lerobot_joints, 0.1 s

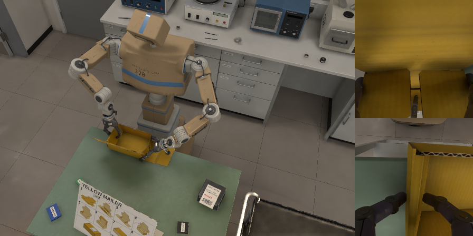R joints 104 15 -118 97 -55 0 82, 436 -116 900, 18 14 -97, -1 99 14, 21, tips 0 -18 144, 0 20 145. L joints 76 35 -99 81 -35 25 -40, 436 92 877, -1 -75 -66, 100 -1 0, 126, tips 0 82 141, 0 -79 143. Torso joints 516. Base. Camera 1348 584 2506, -58 -19 -79, -32 95 1
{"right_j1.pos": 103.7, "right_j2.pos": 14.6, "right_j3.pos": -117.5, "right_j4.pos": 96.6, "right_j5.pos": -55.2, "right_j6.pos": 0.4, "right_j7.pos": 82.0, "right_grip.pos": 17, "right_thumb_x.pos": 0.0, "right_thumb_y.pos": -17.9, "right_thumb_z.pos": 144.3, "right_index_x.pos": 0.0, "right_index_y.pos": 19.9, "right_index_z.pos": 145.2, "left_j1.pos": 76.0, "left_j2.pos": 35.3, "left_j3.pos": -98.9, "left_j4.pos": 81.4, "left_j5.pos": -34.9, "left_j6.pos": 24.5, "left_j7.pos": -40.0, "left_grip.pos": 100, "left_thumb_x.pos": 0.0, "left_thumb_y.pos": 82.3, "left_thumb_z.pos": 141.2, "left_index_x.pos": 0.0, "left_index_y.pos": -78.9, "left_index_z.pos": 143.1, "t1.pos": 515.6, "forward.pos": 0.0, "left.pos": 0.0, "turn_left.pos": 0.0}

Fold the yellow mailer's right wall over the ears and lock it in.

{"right_j1.pos": 103.4, "right_j2.pos": 15.1, "right_j3.pos": -117.8, "right_j4.pos": 96.7, "right_j5.pos": -54.9, "right_j6.pos": 0.1, "right_j7.pos": 81.6, "right_grip.pos": 2, "right_thumb_x.pos": 0.0, "right_thumb_y.pos": -9.9, "right_thumb_z.pos": 142.4, "right_index_x.pos": 0.0, "right_index_y.pos": 6.9, "right_index_z.pos": 142.1, "left_j1.pos": 76.0, "left_j2.pos": 35.2, "left_j3.pos": -98.9, "left_j4.pos": 81.3, "left_j5.pos": -34.9, "left_j6.pos": 24.6, "left_j7.pos": -40.1, "left_grip.pos": 100, "left_thumb_x.pos": 0.0, "left_thumb_y.pos": 67.4, "left_thumb_z.pos": 147.4, "left_index_x.pos": 0.0, "left_index_y.pos": -55.5, "left_index_z.pos": 150.0, "t1.pos": 515.6, "forward.pos": 0.0, "left.pos": 0.0, "turn_left.pos": 0.0}
